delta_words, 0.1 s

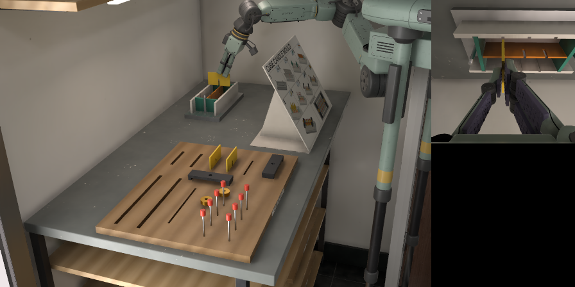R 13 558 1858, -40 90 16, -35 1 -94, 3. Base. Camera 690, -1 42 91, 100 3 0

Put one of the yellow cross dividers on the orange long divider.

R down 1 close 3 B500500500
